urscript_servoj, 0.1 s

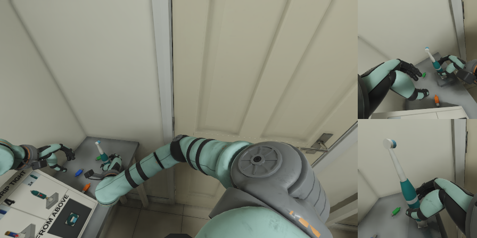R joints 51 23 -81 81 134 109 -33, 554 -104 105, 85 22 -47, 25 -97 0, 33, tips 12 16 104, 18 62 105, 3 63 105. L joints 62 30 -49 84 84 -76 42, 533 7 233, -11 -13 -99, -78 63 0, 33, tips 13 -17 104, 21 -62 106, 5 -62 106. Torso joints 414. Base. Camera 58 -59 677, 54 -55 -64, -71 -71 1
servoj([0.8938, 0.4073, -1.4123, 1.4185, 2.3415, 1.9091, -0.5719]) # right
rq_move(149) # right
set_thumb([0.012, 0.016, 0.104]) # right
set_index([0.018, 0.062, 0.105]) # right
set_middle([0.003, 0.063, 0.105]) # right
servoj([1.0777, 0.5238, -0.8589, 1.4624, 1.4586, -1.3253, 0.7345]) # left
rq_move(152) # left
set_thumb([0.013, -0.017, 0.104]) # left
set_index([0.021, -0.062, 0.106]) # left
set_middle([0.005, -0.062, 0.106]) # left
set_torso([0.414])
set_base([0.000, 0.000, 0.0000])

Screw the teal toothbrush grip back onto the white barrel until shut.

servoj([0.8511, 0.6085, -1.4128, 1.5746, 2.4476, 1.4248, -0.4735]) # right
rq_move(146) # right
set_thumb([0.013, 0.015, 0.104]) # right
set_index([0.018, 0.063, 0.105]) # right
servoj([1.0771, 0.5235, -0.8588, 1.4607, 1.4586, -1.3246, 0.7326]) # left
rq_move(151) # left
set_base([0.000, 0.000, -0.0002])
